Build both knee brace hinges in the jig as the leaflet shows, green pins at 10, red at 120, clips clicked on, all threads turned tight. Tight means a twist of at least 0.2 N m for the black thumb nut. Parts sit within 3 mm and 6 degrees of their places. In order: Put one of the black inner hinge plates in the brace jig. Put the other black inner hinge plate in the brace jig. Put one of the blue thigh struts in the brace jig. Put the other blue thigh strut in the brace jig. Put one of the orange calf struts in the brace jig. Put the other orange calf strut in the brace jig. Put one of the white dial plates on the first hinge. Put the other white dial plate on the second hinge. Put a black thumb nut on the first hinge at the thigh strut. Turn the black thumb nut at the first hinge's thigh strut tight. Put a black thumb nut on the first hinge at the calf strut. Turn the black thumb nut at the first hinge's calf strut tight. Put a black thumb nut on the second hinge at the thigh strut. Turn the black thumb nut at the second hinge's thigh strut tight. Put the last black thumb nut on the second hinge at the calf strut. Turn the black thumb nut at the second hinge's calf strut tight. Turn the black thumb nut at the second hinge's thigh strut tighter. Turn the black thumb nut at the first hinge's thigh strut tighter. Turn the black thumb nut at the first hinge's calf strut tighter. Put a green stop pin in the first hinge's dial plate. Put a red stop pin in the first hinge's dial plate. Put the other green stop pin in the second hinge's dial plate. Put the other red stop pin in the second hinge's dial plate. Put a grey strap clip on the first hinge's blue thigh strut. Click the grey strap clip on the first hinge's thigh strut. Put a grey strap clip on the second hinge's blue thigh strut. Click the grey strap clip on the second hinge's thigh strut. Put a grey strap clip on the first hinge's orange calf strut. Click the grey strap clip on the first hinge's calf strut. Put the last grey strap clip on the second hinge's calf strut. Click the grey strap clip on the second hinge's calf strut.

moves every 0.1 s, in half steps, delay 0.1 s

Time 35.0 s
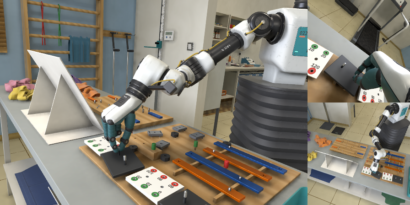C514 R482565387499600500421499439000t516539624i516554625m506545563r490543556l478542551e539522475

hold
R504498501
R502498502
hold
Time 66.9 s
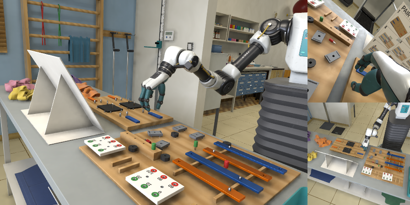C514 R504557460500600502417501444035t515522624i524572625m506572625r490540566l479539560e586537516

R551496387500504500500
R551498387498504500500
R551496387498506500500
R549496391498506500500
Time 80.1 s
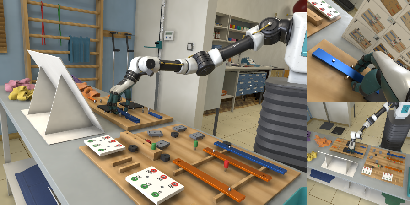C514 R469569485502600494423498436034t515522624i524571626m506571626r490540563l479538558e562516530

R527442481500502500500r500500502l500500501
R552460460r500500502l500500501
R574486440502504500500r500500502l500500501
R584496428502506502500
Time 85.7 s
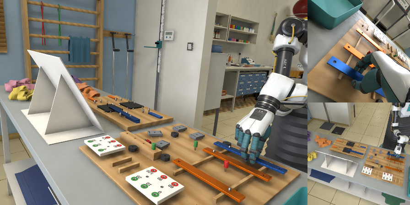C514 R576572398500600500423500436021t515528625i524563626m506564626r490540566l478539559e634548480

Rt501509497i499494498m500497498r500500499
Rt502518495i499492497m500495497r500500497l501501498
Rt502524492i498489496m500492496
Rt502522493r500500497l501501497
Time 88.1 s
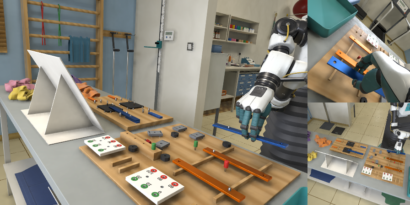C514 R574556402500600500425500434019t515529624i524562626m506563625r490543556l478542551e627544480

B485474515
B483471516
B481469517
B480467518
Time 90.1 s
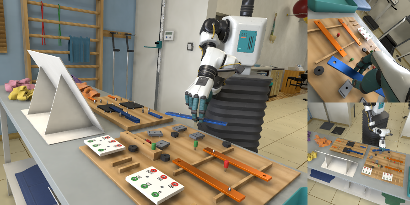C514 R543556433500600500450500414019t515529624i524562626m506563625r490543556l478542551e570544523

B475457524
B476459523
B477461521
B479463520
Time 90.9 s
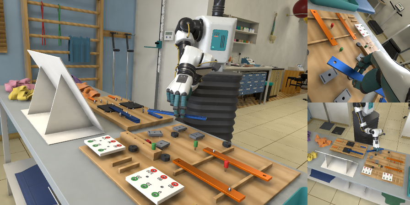C514 R527556443500600500461500408019t515529624i524562626m506563625r490543556l478542551e541544536

B486476514
B488479512
B489482510
B491486508
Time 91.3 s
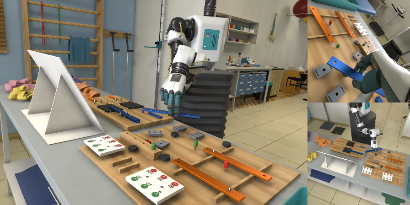C514 R523556445500600500464500407019t515529624i524562626m506563625r490543556l478542551e535544538

B493489506
B496492504
B497495503
hold
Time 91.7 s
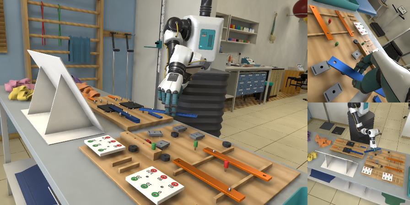C514 R521556446500600500466500406019t515529624i524562626m506563625r490543556l478542551e531544540

hold
hold
R497496509500492500500
R493496518500482500500
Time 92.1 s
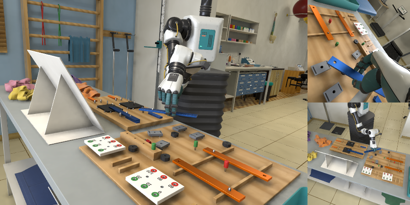C514 R521556446500600500466500406019t515529624i524562626m506563625r490543556l478542551e531544540

R489496526500470500500
R487496531500462500500
R486496533500460500500
R486494533500460500500
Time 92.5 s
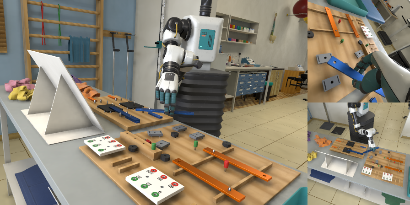C514 R518556452500600500490500400019t515529624i524562626m506563625r490543556l478542551e520547545

R486496533500458500500
R486496533500458500500
R486496535500458498500
R488494535500460498500
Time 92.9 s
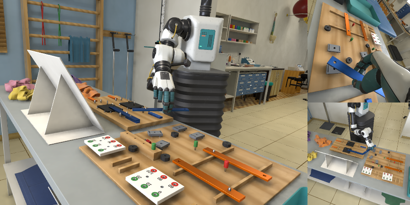C514 R515556457499600500515500401019t515529624i524562626m506563625r490543556l478542551e509547549

R486496533500460500500
R486496533500460500500
R486496533500460498500
R486496533500460498500
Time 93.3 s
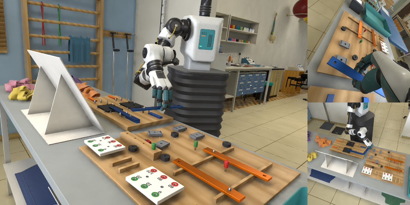C514 R512556464499600500542500409019t515529624i524562626m506563625r490543556l478542551e492543555

R485496531500458498500
R486496533500458500500
R488496533500460500500
R487496531500460500500
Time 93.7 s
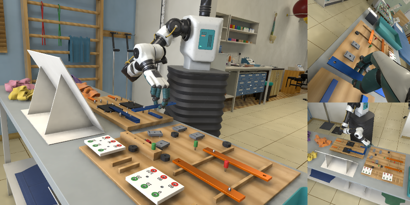C514 R509556470500600500566500425019t515529624i524562626m506563625r490543556l478542551e475534560

R485496531502460498500
R485496531502460500500
R486496533500458500500
R487496531500458500500
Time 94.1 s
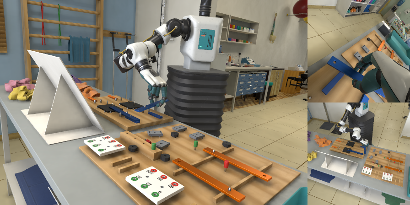C514 R506556477500600500586500449019t515529624i524562626m506563625r490543556l478542551e462521562

R486496533500460500500
R485496531500460500500
R486496533500460500500
R487496531502460500500
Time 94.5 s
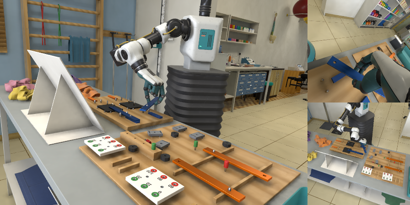C514 R503556483500600500597500476019t515529624i524562626m506563625r490543556l478542551e457513563

R488496533502460500500
R485496531500460500500
R486496533500458500500
R486498533500458500500
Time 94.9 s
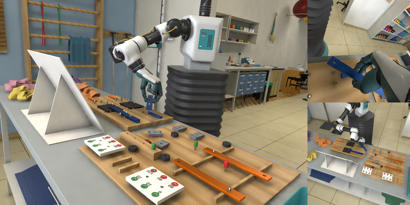C514 R500556489500600500600500500019t515529624i524562626m506563625r490543556l478542551e456511562

R488498533500460500500
R488496533502460500500
R488496533502460500500
R485496531500458500500
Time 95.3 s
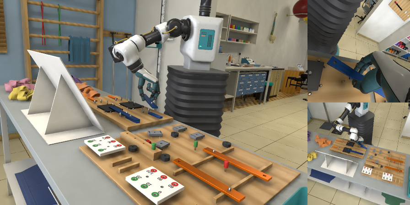C514 R497556495501600500596499528019t515529624i524562626m506563625r490543556l478542551e456510562

R485496531500460502500
R485496531500460502500
R489496530500464500500t504521493m500490496
R491500526500470500500
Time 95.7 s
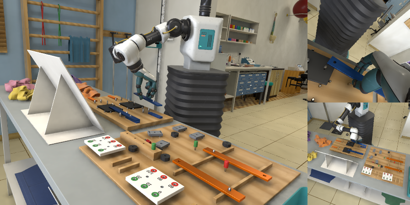C514 R494556501500600500585500553019t515529624i524562626m506563625r490543556l478542551e456511561

R495514517502480500500
R499528508
R502524502
R502510500500500502500
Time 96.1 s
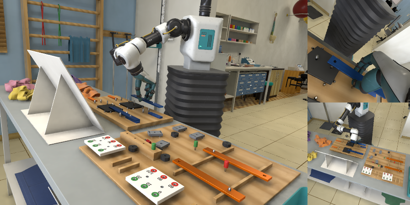C514 R493560504501600501578499563019t516529624i524562626m506563625r490543556l478542551e458514562

R502498502
R502496502
hold
hold
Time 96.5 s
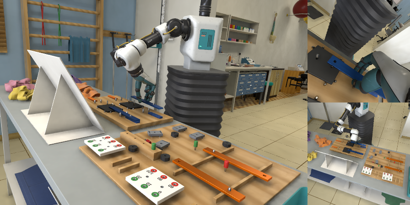C514 R493561504500600501578500563019t516529624i524562626m506562625r490543556l478542551e459515562

hold
R500496500
hold
R502496500
hold
R502498500t502521493
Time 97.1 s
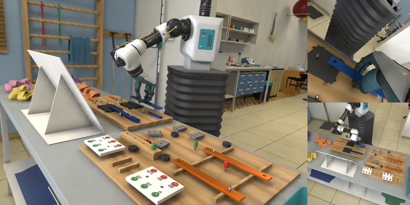C514 R493560504500600501578500563019t516529624i524562626m506562625r490543556l478542551e459515562

hold
R502500502498500498500
R506504501495500497500
R506508501493498497500
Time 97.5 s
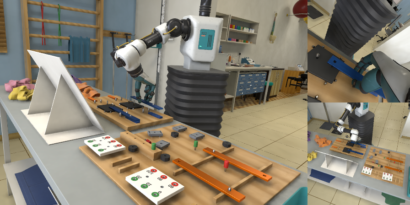C514 R493561504500600500578499563019t516529624i524562626m506563625r490543556l478542551e459516562

R504510501
R502510502500500498500
R502512502
R502514500500500500500
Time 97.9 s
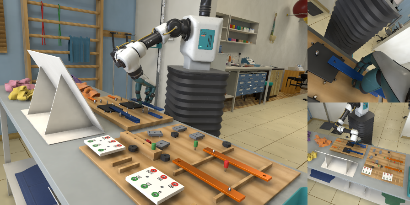C514 R493563504502600498577500564019t516529624i524562626m506563625r490543556l478542551e459516563

R502516500
R502516500
R502516502
R500512502
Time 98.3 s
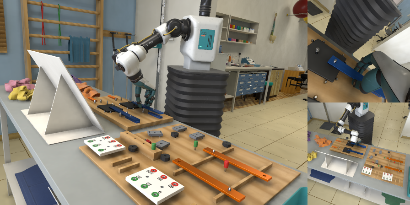C514 R493567503502600498577500564019t516529624i524562626m506563625r490543556l478542551e461520563

R500510502
R500510502t501521493
hold
hold
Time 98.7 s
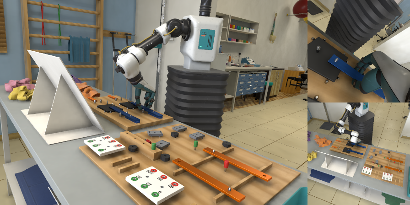C514 R493569504502600498577500564019t515529624i524562626m506562625r490543556l478542551e462521563

hold
R502496502t501516495i499491497m500493497
Rt500506499i500497499m500498499
Rt500499500i500501500m500501500
Rt500497500i499503500m500503500
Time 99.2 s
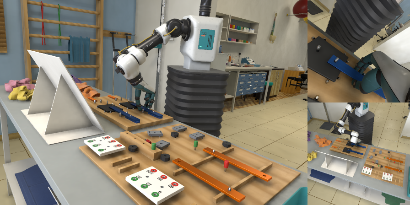C514 R493570504502600498577500563020t515528625i524563626m506563625r490543556l478542551e462521563

Rt500496500i499505500m500505500
Rt500494499i500509499m500507500r500500503l501498503
Rt500497500i500506500r500499504l500499503
Rt500499500i500503500r500498507l501498505
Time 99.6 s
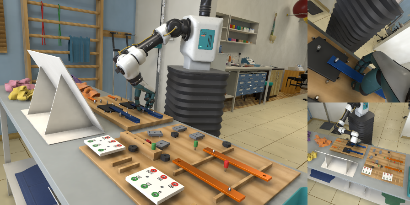C514 R493570504502600498577500563032t515522624i524570625m506569625r490542558l478541553e462521563

Rr500499504l500499503
R502492500t500501500r500500504
R502482500t500499500m500501500r500500502l500500502
R504458497500502500500t500499500r500500502
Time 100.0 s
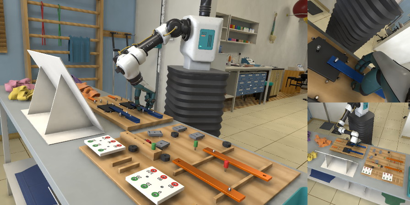C514 R493569503502600498577500563034t515522624i524571626m506571625r490541563l478540556e462521563

R505438495500506500500r500500502l501500502
R511450484500518500500
R519476470500530500500r500499501l501500501
R523496461500538500500
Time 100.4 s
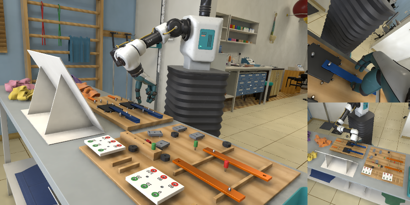C514 R495560500502600498584500555035t515522624i524571626m506572625r490541566l479539559e459515561

R525498457500540500500
R525498459500542500500
R525498457500542500500
R525496459500542500500
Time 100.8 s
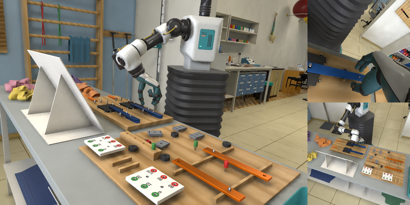C514 R499560493501600498595500532035t515522624i524571626m506572625r490540566l479539559e461519560

R525496459500542500500
R525496459498540500500
R525498457498540500500
R525498459500540500500
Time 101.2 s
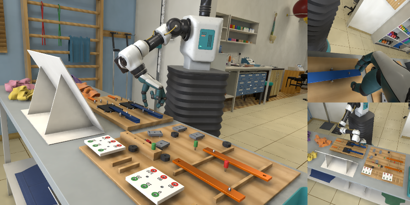C514 R504560484501600498600500504035t515522624i524571626m506572625r490540566l479539559e465523558

R525496459500542500500
R525496459500542500500
R525496459500542502500
R525498459498540500500
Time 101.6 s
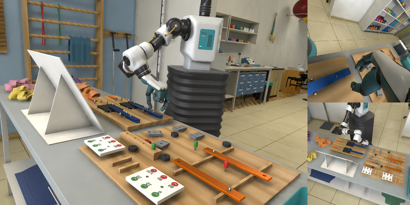C514 R508560475500600499597499476035t515522624i524571626m506572625r490540566l479539559e471528556

R525496459498540500500
R525498459500542500500
R525496457500542500500
R525498459500540502500
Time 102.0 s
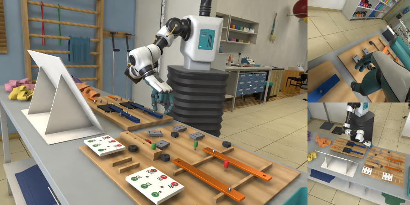C514 R513561467500600499586500449035t515522624i524571626m506572625r490540566l479539559e480535553

R525496459498540502500
R527496458498542500500
R525496459498542500500
R525498459500542500500
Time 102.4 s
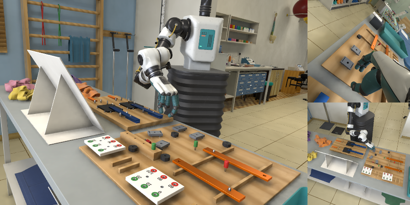C514 R517560458500600499568499427035t515522624i524571626m506572625r490540566l479539559e492541549

R525496459500540502500
R525496459500540502500
R525496459500540500500
R523498461498540500500
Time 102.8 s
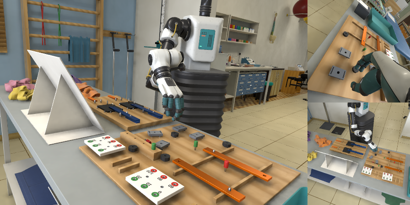C514 R522560449500600500545500411035t515522624i524571626m506572625r490540566l479539559e508544543

R525498459498542500500
R525496459498542502500
R525496459500542502500
R525496459500542502500
